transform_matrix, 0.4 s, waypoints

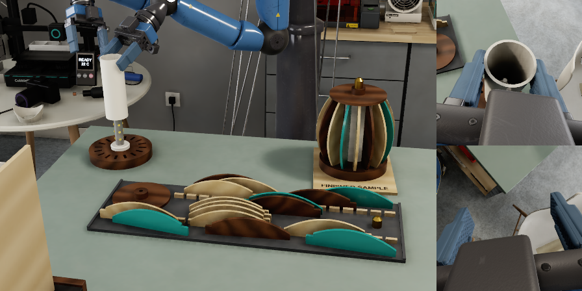R 549 23 1071, 3 53 -85, 85 43 31, 94. L 528 300 1117, 74 46 -50, 53 -85 0, 55. Base. Camera 755 1780 1593, -28 -85 -43, -94 33 -2
right matrix: -0.530 0.847 0.033 0.549 0.727 0.433 0.533 0.023 0.437 0.306 -0.846 1.071; gripper: 0.094
left matrix: 0.420 0.530 0.737 0.528 0.264 -0.848 0.459 0.300 0.868 0.002 -0.496 1.117; gripper: 0.055
base: 0.000 0.000 0.000

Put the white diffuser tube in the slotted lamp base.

right matrix: -0.530 0.848 0.033 0.549 0.727 0.433 0.533 0.023 0.437 0.306 -0.845 1.071
left matrix: 0.422 0.529 0.737 0.527 0.264 -0.849 0.458 0.299 0.867 0.001 -0.497 1.056; gripper: 0.051
